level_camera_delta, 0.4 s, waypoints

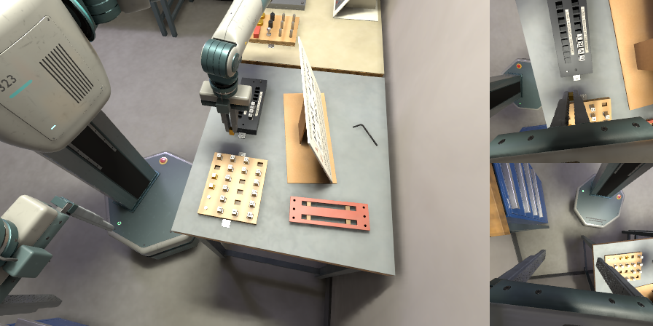R -320 466 48, 0 100 0, 44 0 90, 128. L -77 650 454, -1 100 -1, 98 0 -20, 11. Base. Camera 1540, -5 89 45, 100 5 0

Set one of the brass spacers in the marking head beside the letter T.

R500500500 L556500615501500500496 B500500500
